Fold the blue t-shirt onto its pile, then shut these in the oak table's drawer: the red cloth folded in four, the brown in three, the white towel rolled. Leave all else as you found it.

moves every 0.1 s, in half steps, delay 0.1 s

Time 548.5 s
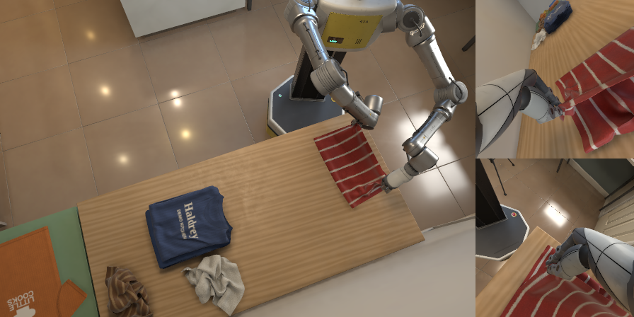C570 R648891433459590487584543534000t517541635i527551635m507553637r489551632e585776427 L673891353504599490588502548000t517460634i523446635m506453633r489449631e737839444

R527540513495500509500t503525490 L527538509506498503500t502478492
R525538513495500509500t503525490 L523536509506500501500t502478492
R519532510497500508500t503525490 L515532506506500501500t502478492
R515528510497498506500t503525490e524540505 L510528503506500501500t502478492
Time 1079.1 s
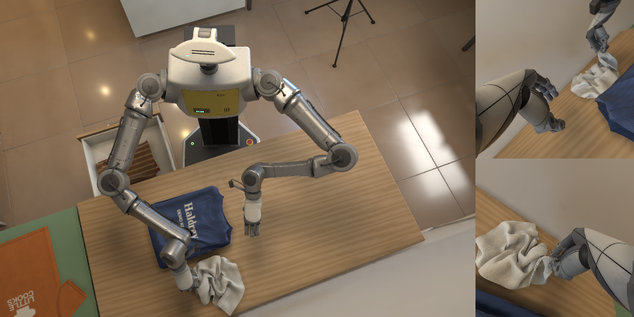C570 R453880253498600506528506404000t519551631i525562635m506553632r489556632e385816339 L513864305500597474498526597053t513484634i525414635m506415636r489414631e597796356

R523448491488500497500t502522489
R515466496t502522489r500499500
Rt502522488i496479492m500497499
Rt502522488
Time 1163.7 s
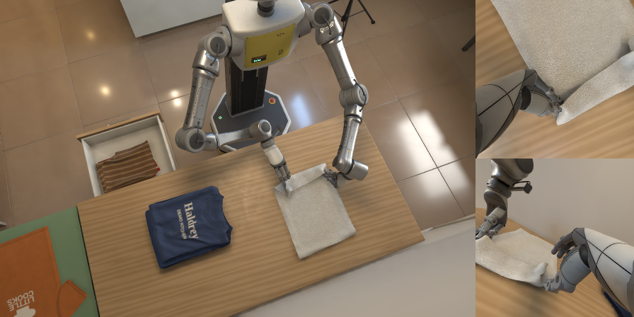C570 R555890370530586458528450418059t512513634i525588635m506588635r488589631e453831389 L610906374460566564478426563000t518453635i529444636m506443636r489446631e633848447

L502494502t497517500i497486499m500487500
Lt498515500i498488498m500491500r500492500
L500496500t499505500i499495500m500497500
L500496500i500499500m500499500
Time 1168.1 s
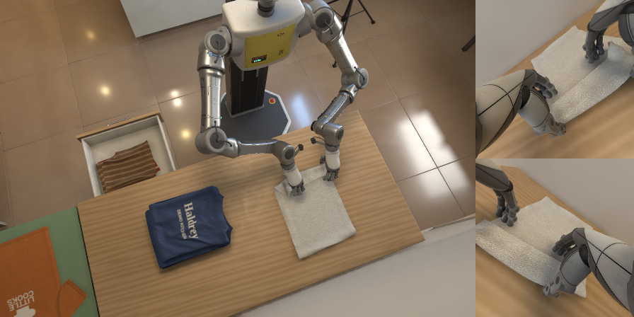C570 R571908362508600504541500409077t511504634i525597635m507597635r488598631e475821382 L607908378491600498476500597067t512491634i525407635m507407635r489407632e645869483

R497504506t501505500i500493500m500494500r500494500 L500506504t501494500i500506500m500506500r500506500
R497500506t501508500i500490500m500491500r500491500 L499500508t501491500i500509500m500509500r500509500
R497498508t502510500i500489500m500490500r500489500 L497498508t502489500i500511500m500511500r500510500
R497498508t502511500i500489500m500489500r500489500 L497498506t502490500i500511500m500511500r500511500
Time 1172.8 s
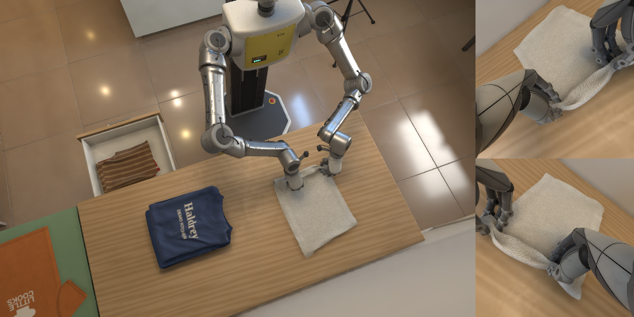C570 R570906366497593536539534414007t517540633i524562634m507564635r489560632e481808380 L606906381481593530477466591006t517461634i525439635m506438636r489444632e645862471

Rt500508498r500499499 Lt501490497
Rt500508498 Lt501490497
Rt500508497i500495499r500498500 Lt501490497
R498498504t500508497m500497499 L498498502t501490497
R495498505t500508497 L495498505t501490497 B502501500
R493498509t500509497 L493498509t501490497 B504502500
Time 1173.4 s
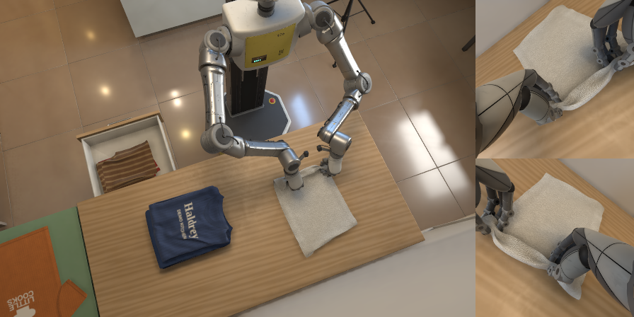C570 R569906367497593536539534414006t517540633i525561635m507563635r489558632e481808380 L606906381481593530477466591006t517461634i525439635m507438636r489445632e645862471

R493500511t500509497 L493500511t501490497 B505502500
R490500513t500509497 L490500513t501490497 B507502500
R486498516t500509497 L486498516t501490497 B509503500
R484498516t500509497 L486498518t501490497 B510504500
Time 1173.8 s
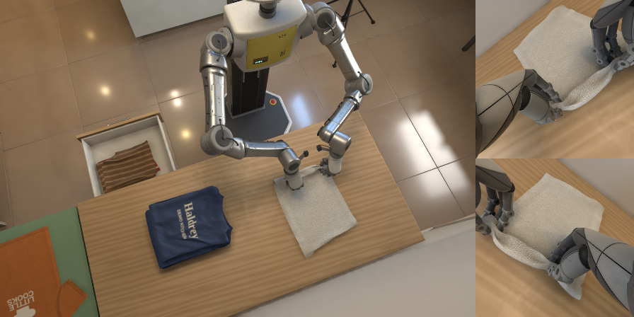C570 R569906367497593536539534414006t517540633i525561635m507563635r489558632e481809378 L606906381481594530477466591006t517461634i525439635m507438636r489445632e646863470

R483500520t500509497 L485498520t501490497 B511505499
R483498522t500509497 L483498522t501490497 B512505499
R483498524t500509497 L481498524t501490497 B513505500
R481498524t500509497 L479498526t501490497 B514506500
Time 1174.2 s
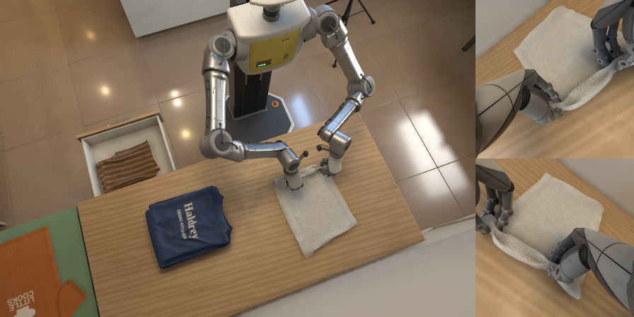C570 R569906367497593535538534414006t517540633i525561635m507563635r489558632e480809374 L606906381481594530477466591006t517461634i525439635m507438636r489445632e649864468

R479500526t500509497 L479500526t501490497e501504508 B514506499
R479500526t500509497 L481500524t501490497 B514506499
R479498528t500509497 L479498526t501490497 B515506500
R481498526t500509497e488496501 L479498528502500502500t501490497 B515506500
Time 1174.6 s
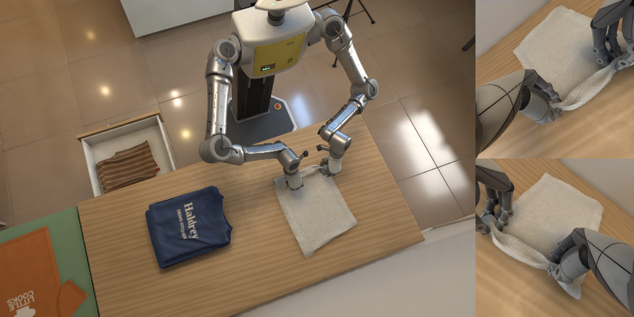C570 R569906367497593535538534414006t517540633i525561635m507563635r489558632e480810370 L606906381481594530478466592006t517461634i525439635m507438636r489445632e654866466

R481500526502498500500t500509497 L481498526t501490497 B515506500
R481498524t500509497 L481498524t501490497 B514506500
R481498524t500509497 L481500524t501490497 B513505500
R481498524t500509497 L481498524t501490497 B512505499
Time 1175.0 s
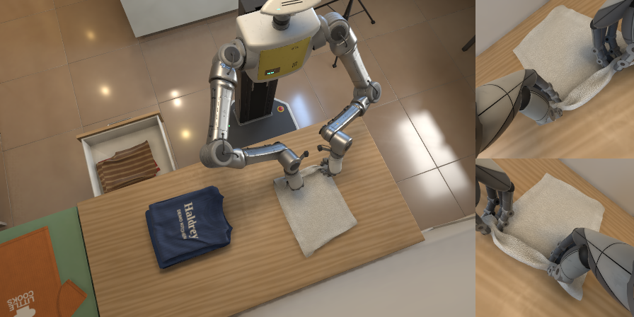C570 R570906367497593536539534415006t517540633i525561635m507563635r489558632e481810365 L606906381480593530478466591006t517461634i525439635m507438636r489445632e658868463

R482500520t500509497 L483498520t501490497 B512505499
R486500518t500509497 L486498516t501490497 B510504500
R490498517t500509497 L488498515t501490497 B509503500
R490498515t500509497 L488498515t501490497 B508503500
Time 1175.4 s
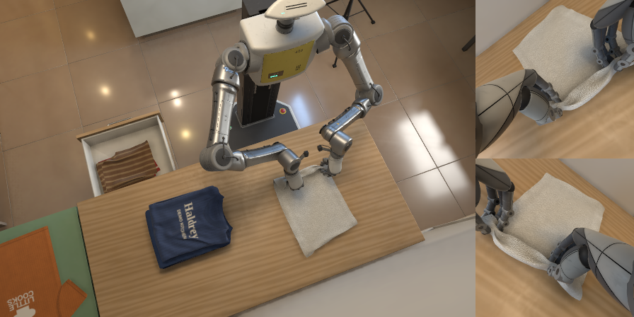C570 R570906367497593536539535415006t517540633i525561635m507563635r489558632e481810361 L606906381480593530478466591006t517461634i525439635m507438636r489445632e660870461

R491498511t500509497 L490498513t501490497 B506502500
R493498507t500509497 L495500509t501490497 B504502500
R495498505t500509497 L495498505t501490497
Rt500509497 Lt501490497
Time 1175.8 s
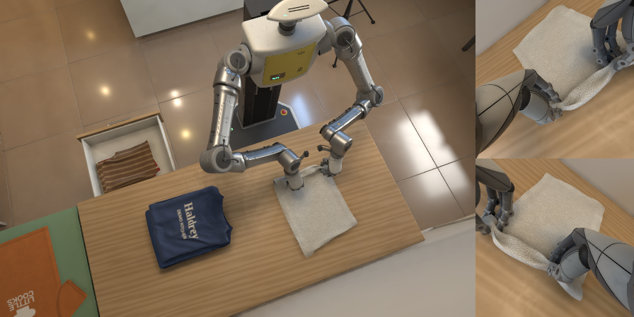C570 R570906367497593536539535415006t517540633i525561635m507563635r489558632e481811359 L606906381480593530478466591006t517461634i525439635m507438636r489445632e661871460

Rt500509497 Lt501490497
Rt500509497 Lt501490497
Rt500509497 Lt501490497
Rt500509497 Lt501490497
Rt500509497 Lt501490497
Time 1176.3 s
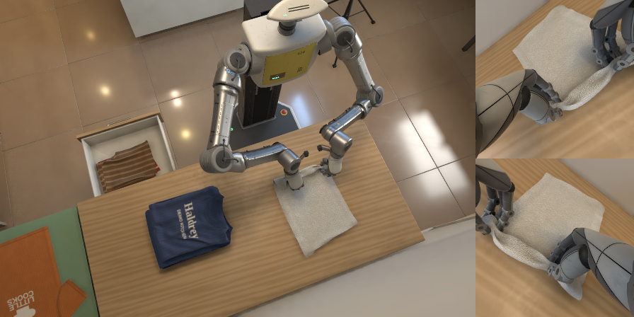C570 R570906367497593536539535415006t517540633i525561635m507563635r489558632e481811359 L606906381480593530478465591006t517461634i525439635m507438636r489445632e661871460

Rt500509497 Lt501490497
Rt500509497 Lt501490497
Rt500509497 Lt501490497
Rt500509497 Lt501490497
R500498500504500502500t500509497 L500498500504500500500t501490497
R501498492515500506500t500509497 L503496494515500506500t501490497
R502496486527500509500t500509497 L506496487527500509500t501490497
R504494482531500510500t501509497 L508496485531500510500t501490497
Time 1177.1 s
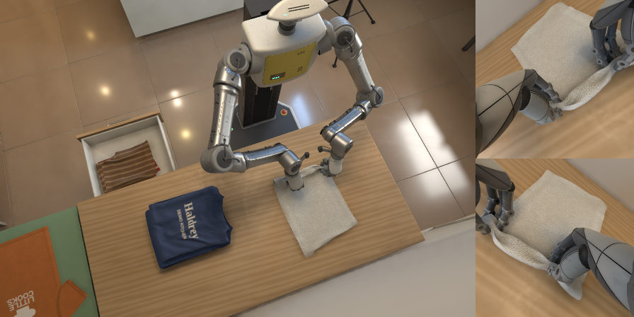C570 R570906366495591541538540417006t517539633i525561635m507563635r489558632e483809359 L606906381478591535479460589006t517461634i525440635m507438636r489445632e661870457

R506494483531500512500t501509497m499497499 L508494485531500510500t501490497
R504492484529500511500t501509497 L506492487531500510500t501490497
R504494486529500511500t501509497 L506494487529500510500t501490497e500464450
R504498486527500509500t501509497 L506498487527500509500t501489497e508454449
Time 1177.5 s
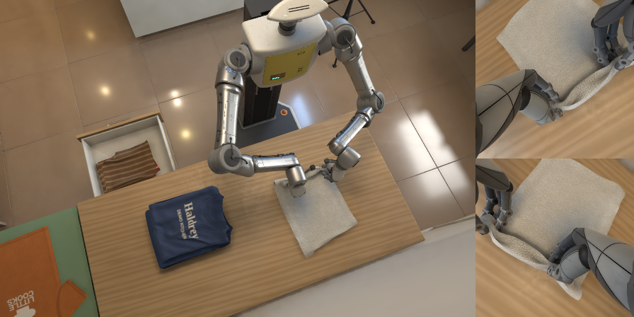C570 R570905363488578561534561429006t517539633i525561635m506562635r489558632e490803357 L608905378472578556483438577006t517462634i525440634m507439635r489445632e659866447

R504502486525500509500t501509497 L506502485525498509500t501489497e506454450
R504504484525500509500t501509497 L506502485525498509500t501489497i499506499e500458452
R506504487525500509500t501509497 L508502485525500509500t501489497m500504499e490466452
R506502487525500509500t501509497 L508504487523500509500t501489496r500501500e484466452
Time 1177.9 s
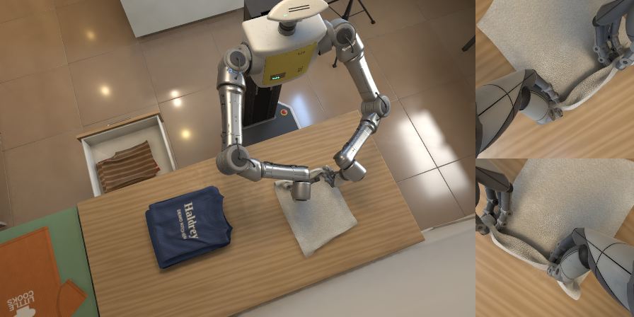C570 R571905360483563576529577443006t517539633i525561635m506562635r489558632e498806357 L609905375466562571488423562006t516462634i525441635m507439635r489445632e660856437

R503502488521498509500t501509497 L503504488521500507500t501488496i499506498m500505498e485466458
R500502496511498505500t501509497 Lt501487496i499506498r500501500e489478473
Rt501509497 L500498500502500500500t501487496r500501500
Rt501509497 Lt501487496
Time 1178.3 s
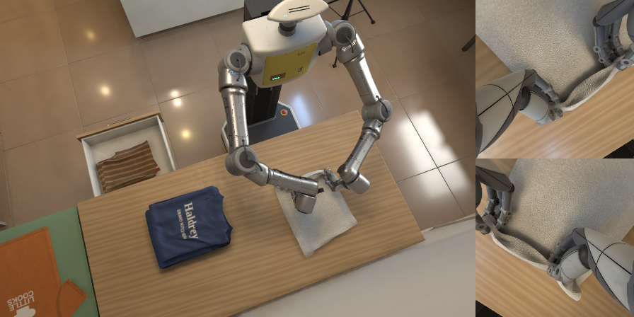C570 R572905358480549585525586456006t517539633i525561635m506562634r489558632e505812358 L610906372463549579492414550005t516462634i525441635m507440635r489446631e658850429

Rt501509497 Lt501487496
Rt501509497 L500498502t501487496
R500498500t501509497 L502498500t501487496
R500498496502500500500t501509497 L502498496t501487496
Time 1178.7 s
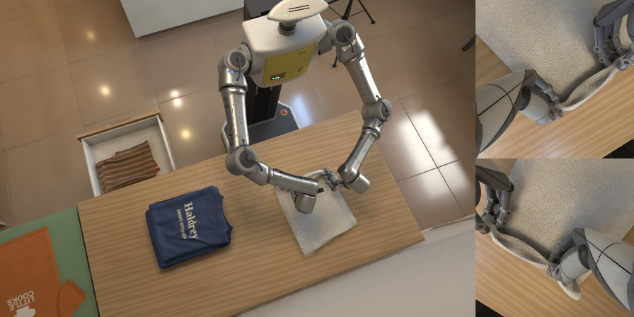C570 R572905358479549585525586456006t517539633i525561635m506562634r489558632e505812358 L610905373463549579492414550005t516462634i525442635m507440635r489446632e658850429

R501498492t501509497 L503498492502500500500t501487496
R501498490504500502500t501509497 L503498490504500500500t501487496
R501498490t501509497 L505498489t501487496
R503498490502500500500t501509497 L505498491502500500500t501487496
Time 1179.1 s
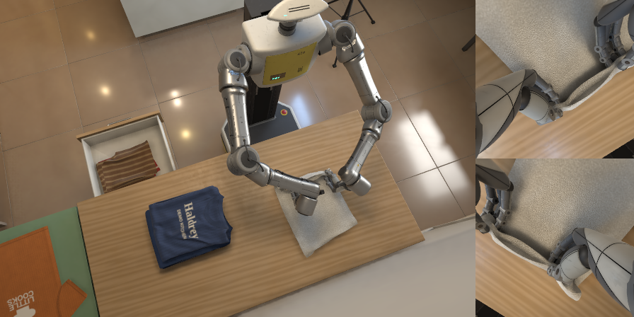C570 R573905356479547586524587458006t517539633i525561635m506562634r489558632e508814359 L610905370463547580492413548005t516462634i525442635m507440635r489446632e656849427

R503498490502500500500t501509497 L503498492502500502500t501487496
R501498492t501509497 L503498492t501487496
R501500492t501509497 L505500493t501487496
R501502492t501509497 L505500493t501487496
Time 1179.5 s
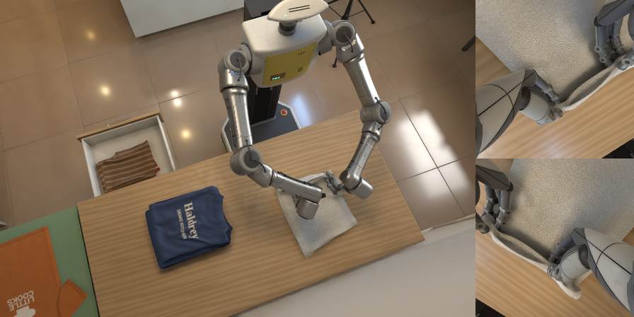C570 R573905354479546586524588459006t517539633i525561635m506562634r489558632e510815359 L611905368463546580493412547005t516462634i525442635m507440635r489446632e654848425

R501502494t501509497 L503502492t501487496
R501502494t501509497 L503502494t501487496
R499502494t501510497i499495498 L503502494t501487496
Rt501510497 Lt501487496
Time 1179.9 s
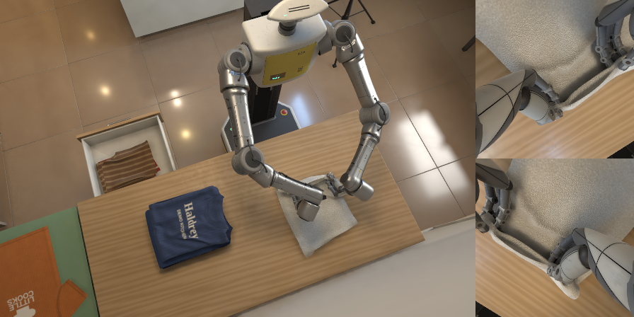C570 R574906352479546586524588458005t517539634i525561635m506561634r489558632e511816360 L612906366463546580493412547005t516463634i525442635m507441635r489446632e653847423

Rt501510498i499495499 Lt501487496
R498500500t501510497 Lt501487496i499506498
Rt501510497m500499500r500499500 Lt501487496
R498500502500500500500t501511496i499494498m500498499r500498500 L502500504500500498500t501487496
R497498506496500500500t501511497 L499498508496500498500t501487496
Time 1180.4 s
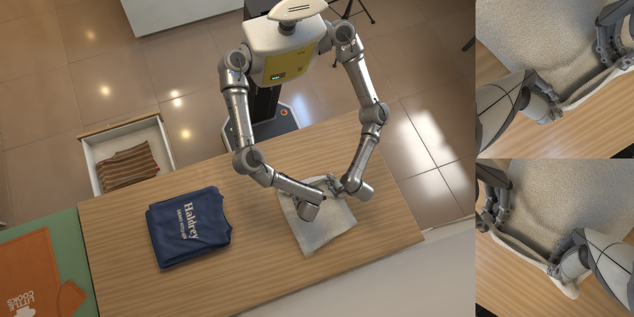C570 R574906351479547586524588458005t517539634i524560635m506561635r489557632e511816360 L612906366463547580493412548005t516463634i525442635m507441635r489446632e653847423

R495496511492500497500t501511497e487484494 L497496512492500497500t501487496
R494496515488500497500t501511497m500497499 L496496516490500497500t501487496
R494496515488500497500t501511497 L496496518490500497500t501487496
R494496515490500497500t501511497 L496498518490500497500t501487496
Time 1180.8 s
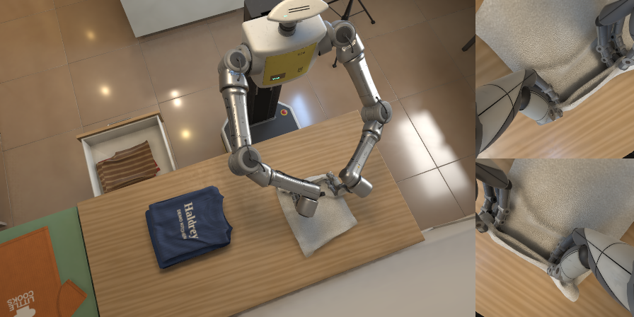C570 R573906353480553582525584452005t517539634i524560635m506562635r489556632e508812359 L612906367464553577490416553005t516463634i525441635m507441635r489446632e656849426

R492498515491500495500t501511497 L496500516490500497500t501487496
R492500517491500495500t501511497r500499499 L494500515488500497500t501487496
R492500513490500497500t501510497 L494500515490500497500t501488496m499503499
R497498508492500497500t500505498i500498499m500499499r500503500 L499500510494500499500t501493498i499501499m499500500r500495500
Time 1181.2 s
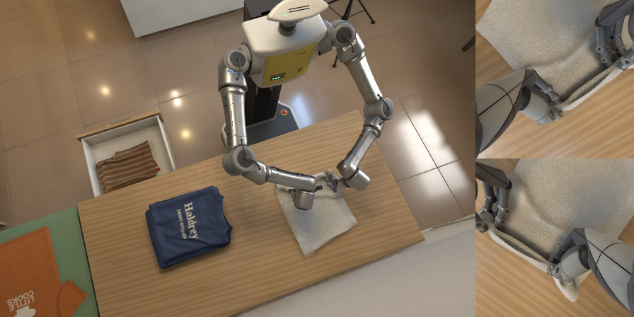C570 R572906356482559578528579446005t517540634i525561635m506562636r489556632e502809358 L611906370466560572488421560005t516462634i525441635m507441635r489447631e660851431

Rt499497500i500504500m500504500r500509500 L500496502496500500500t500501499i500494500m500494500r500489500
R498496500498500500500t499493500i500507500m500506500r500508499 Lt499505500i500491500m500491500r500485500
R498494500496500500500t499492500i500507500m500506500r500509500 L500496500498500500500t499506500i500492500m500492500
Rm500505500r500506500 L500496502496500500500i500494499m500493500
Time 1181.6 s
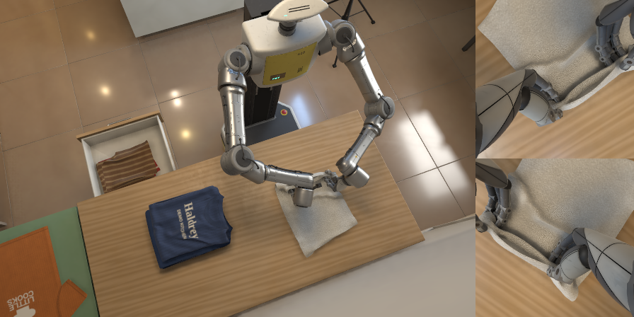C570 R572906356482563576529577443016t516535634i525567635m506567635r489565631e500807357 L611906370466562570487423562016t516466634i525433635m506434635r489433631e662851433

R502496502498500498500t500499500i500501500r500503501 L500496500t500501500i500499500r500499500
R502496496496500498500t500498500i500502500m500505500r500504500 L500496496498500498500t500502500i500498500m500493501r500497500
R503496490m501505500 L503496492498500498500m500493501
R503496490498500500500m501505500 L503496490496500500500r500498500
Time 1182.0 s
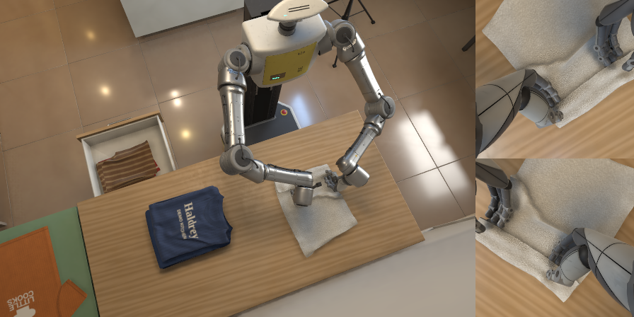C570 R572905355483564575530576442021t516532634i525570635m506570635r489570631e500806357 L611905370467564569487424564021t516468634i525430635m506430635r489430631e662851433

R503494492496500500500 L503496488
R503494492 L503496490498500500500m501496501
R503492492494500497500t499497500i500503500m500504500r500503500 L503492492494500497500t499504500i500497500m501494501r500497500
R503482494485500494500t499495500i500505500r500505500 L501482494483500494500t499505500i500495500m501492501r500495500
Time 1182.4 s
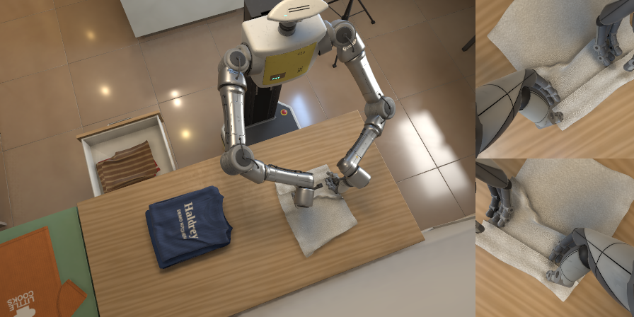C570 R573905353483566573530574440025t515531634i525571635m507574635r489571631e501806357 L612905367467566568486426566025t515469634i525429635m507427635r489429631e661850432

R500472496475500491500m499501500e482464496 L500472496475500491500t499505500m500493501
R500468498471500490500e478458497 L502468500473500491500m499500500
R498470502473500491500t500498500i500502500m500501500r500502500 L498470502473500491500t500503500i500498500r500498500
R495478507475500491500t499495500i500505500m500505500r500505500 L493478505473500491500t499505500i500495500m500499499r500495500
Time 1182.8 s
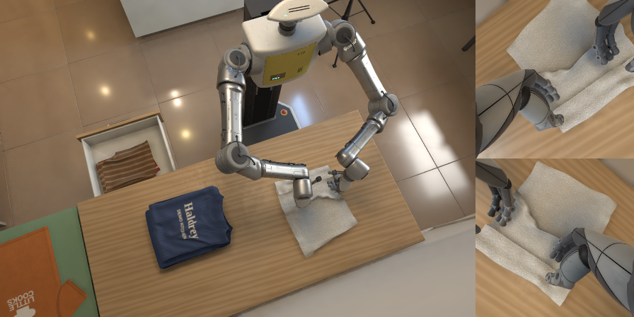C570 R574900351488579560534560427033t515526634i525576635m506576635r489576631e496798357 L613900365472579554482440578035t515474634i525424635m507421636r489424632e666850436

R491486511475500491500t499493500i500507500m500507500r500507500 L485484510475500491500t499507500i500493500m500496499r500493500
R488488515475500489500 L482488512475500491500
R490488517475500489500 L482488512475500491500m500498500
R490488517475500491500 L482486514475500493500t500501500
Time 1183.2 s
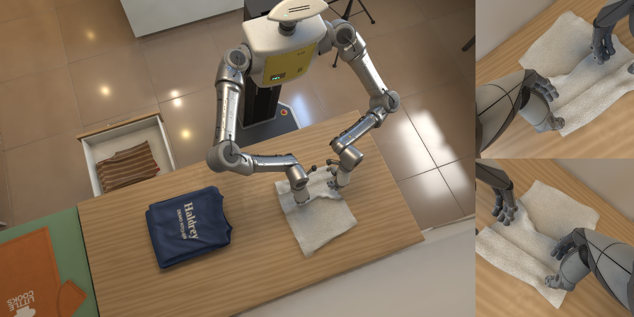C570 R572897352494590543538542417046t514520634i525582635m506583635r488583631e488795357 L610897366478590537478459588047t513481634i525418635m506418635r489417632e669852441

R488488515475500491500 L484488514475500493500
R490488515475500491500e473520505 L486490512475500491500
R490490515475500491500e475518505 L484490512475500491500
R490490515475500491500 L482488514475500491500
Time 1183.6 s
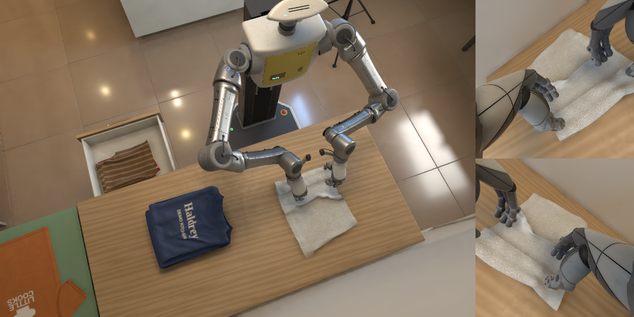C570 R571894354501597524540522411047t513519634i525583635m506583635r488583631e481799358 L607894368484597518476478595048t513481634i525417635m507418635r489417632e670855446

R488494517475500491500t500498500i500502500m500502500r500502500 L484490514475500491500t500502500i500498500m500498500r500498500
R490500519475500491500 L488498517475500491500
R491506521475500491500 L491504521475500491500e502520530
R493508523473500491500t500499500 L493506523473500491500e502520534
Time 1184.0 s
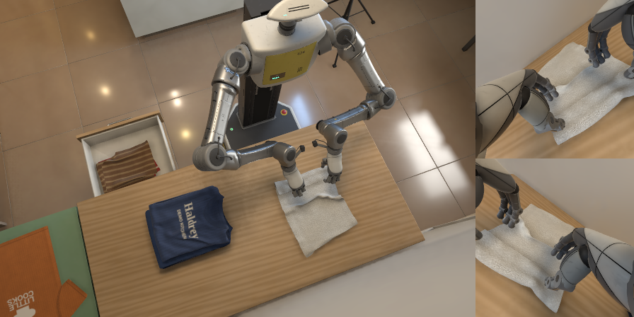C570 R569893357508600505541501409050t513518634i525584635m506585635r488585631e475805360 L604893370491600499475499597051t513483634i525416635m507416635r489415632e669860451

R491508523473502493500 L493508523473502491500
R491510521473502493500 L493508523473500491500
R491510521473500491500e501548510 L493508523475500491500
R491510523473500491500 L491510523475500491500
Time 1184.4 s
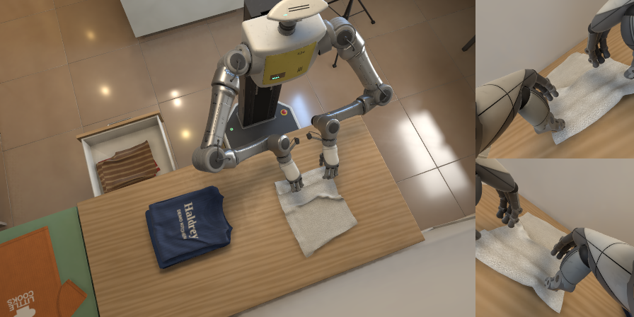C570 R568894361515598484540480411051t513517634i525585635m506585635r488585631e474816362 L603894374498598478476521595051t513483634i525415635m507416635r489415632e669865460

R494508519477500493500 L494508519477500491500
R497506510486500496500 L497504512487500494500
R498504504 L498502504496500500500
L500502500
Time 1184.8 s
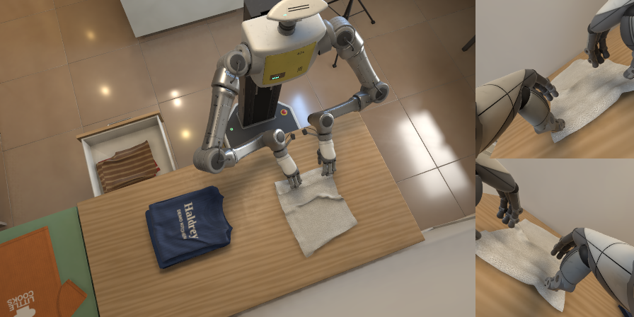C570 R567895363520594471539466415051t513517634i525585635m506585635r488585631e474824364 L602895376503594465477534591051t513483634i525415635m507416635r489415632e667869466

hold
hold
R491514509506500503500t500501500i500499500r500499500 L493514509506500503500t500499500i500501500r500501500
R484530516513500506500t501504500i500496500m500496500r500496500 L484530516514500504500t501495500i500504500m500504500r500504500e492504497
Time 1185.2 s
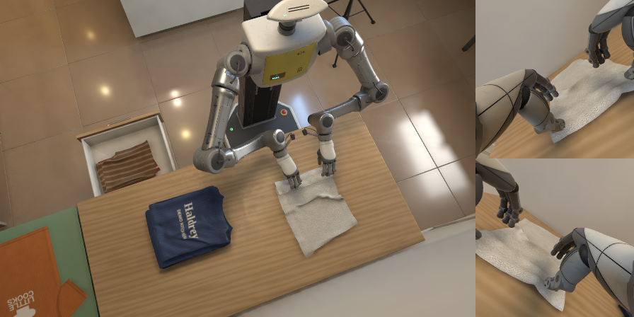C570 R567896363519594472539466414051t513517634i525585635m506585635r488585631e474824364 L602896376502594466477534591051t513483634i525415635m507416635r489415632e667869467

R482536520515500506500t501505500i500495500r500495500 L482536520516500504500i500505500m500505500r500505500e490504497
R482534520515500506500i500495500m500495500r500495500 L484534518515500506500t501495500i500505500r500505500e492506499
R488528513512500503500t501504500i500495500m500496500r500495500 L491528511512500503500t501496500i500505500m500505500r500505500
R498520504508500503500t501503500i500496500m500496500r500496500 L498518502508500503500t501496500i500504500m500504500r500504500
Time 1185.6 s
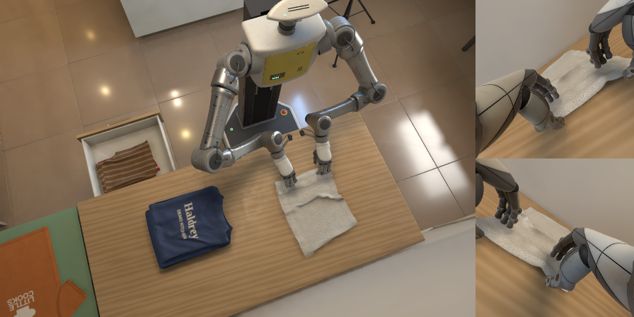C570 R563904368515597483540478411042t514522634i525579635m506580635r488580631e472826365 L598904380499597477476522595041t514478634i525421635m507420635r489420632e665871467

R500516498506500503500t501503500i500497500m500496500r500497500e506496497 L502516500506500503500t499500500i500501500m500500501r500503500
R500514500t500503500i500498500m500499500 L502516500504500502500t500495500i500503500m500501500
R500514500504500500500t500499500i500499500 L500514500504500500500t500500501i500501500m500501500
R502514500506500501500t500502500i500498500m500498500r500498500 L500512498504500500500t500499500r500502500
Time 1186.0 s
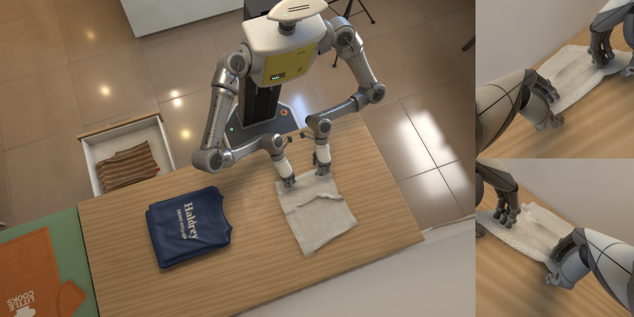C570 R563908367514598486540482410034t514525634i525575635m506577635r489576631e472826365 L599908380497598481476518595035t514475634i525424635m507423635r489424632e665871467

R502508498t501504500i500495500m500496500r500495500 L500508498t500494499i500504500m500504500r500505500
Ri500495500m500496500r500495500 L502502498t501496500i500503500m500503500r500503500
R500498498t501504500i500496500m500496500r500496500 L502498498t501495500i500505500m500505500r500504500
R500498498498500500500t500501500i500499500m500499500 L500498498t499500500i500501500m500501500r500504500
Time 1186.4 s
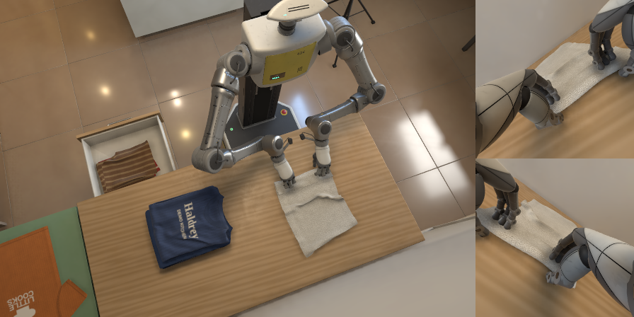C570 R563910367514598489540484410027t515529634i525571635m506573635r489572631e472827365 L599910380497598483476516596027t515470634i525427635m507427635r489427632e664872467

R500498496t500503499i500497499m500499500r500495500 L500498498t500495499i499504500m500502500r500506500
R502498496500500500500t500500501i500498500r500499500 L502498496t500498500i500502500m500502500r500502500
R503496494510500503500t500503500i500495500m500496500r500496500 L503496494510500503500t501497500i500505500m500505500r500504500
R503494492521500509500t500503500r500497500e508462487 L503496492519500506500t500498500i500505500
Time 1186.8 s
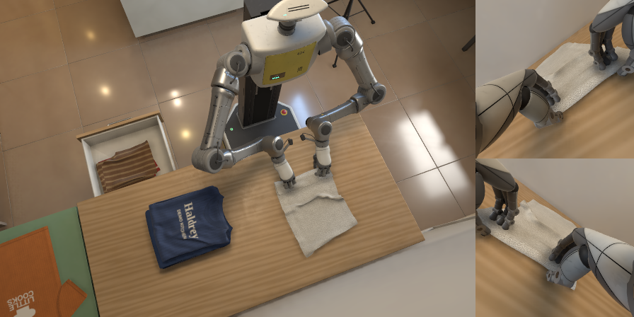C570 R563910366513599489541485410023t515530634i525568635m506572635r489568631e472827365 L599909379497599484476515596021t516467634i525431635m507430635r489432632e664871466

R503492490525500509500t501505500m500496500e512452483 L503494490525500509500t501497500i500504500m500505500
R503494492525500509500t501504500i500497500m500496500r500497500 L503494490525500509500t501497500i500504500m500505500r500503500
R503494492525500509500t501504500i500495500m500496500r500495500 L503494494525500509500t500497500i500505500m500504500r500506500e508476463
R503492494523500509500t501504500m500496500r500495500 L502494496525500509500t500497500i500505500m500505500
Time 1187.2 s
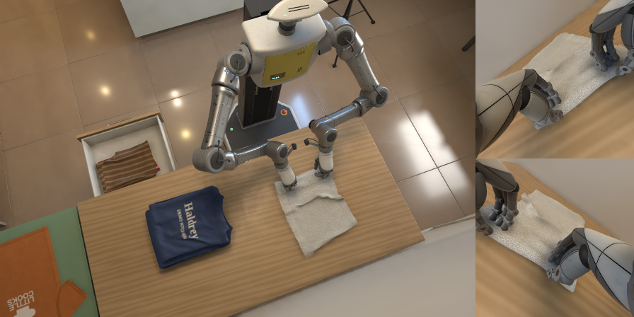C570 R564909364507599508541504409014t516535634i525564635m506566635r489564631e474818362 L600909377490599502475496597012t516464634i525436635m507436635r489436632e665868460

R502494496523500509500t501504500i500495500m500496500r500495500 L503494494523500509500t500497500i500505500m500505500r500506500
R502496496525500509500t501504500i500495500m500496500r500495500 L503496494523500507500t501497500i500506500m500505500r500506500
R501496494525500509500t501504500i500495500m500496500r500495500 L503496494523500507500t501497500i500505500m500505500r500506500
R501494494523500509500t501504500i500494499m500496500r500495500e527458489 L503496494525500509500t501497500i500506499m500505500r500506500
